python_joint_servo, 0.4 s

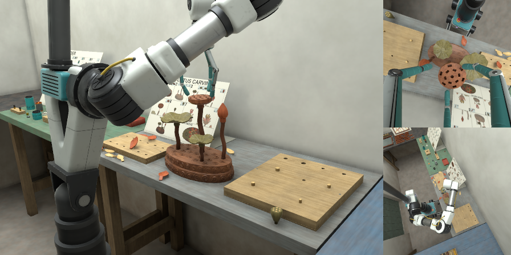R joints 136 29 -110 97 -58 87 159, 487 -36 290, 0 1 -100, 15 99 1, 90, tips 0 -51 199, 44 26 199, -45 26 199. Torso joints 249. Base. Camera -327 -885 543, 63 71 -31, 74 -67 -4
arm.servo_j([2.369, 0.514, -1.923, 1.692, -1.008, 1.514, 2.780])
arm.gripper.move(0.090)
arm.move_thumb(0.000, -0.051, 0.199)
arm.move_index(0.044, 0.026, 0.199)
arm.move_middle(-0.045, 0.026, 0.199)
torso.move(0.249)
base.move(0.000, 0.000, 0.000)

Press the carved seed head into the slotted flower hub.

arm.servo_j([2.448, 0.811, -1.992, 1.884, -1.055, 1.563, 2.843])
arm.gripper.move(0.098)
arm.move_thumb(0.000, -0.055, 0.199)
arm.move_index(0.049, 0.028, 0.199)
arm.move_middle(-0.049, 0.028, 0.199)
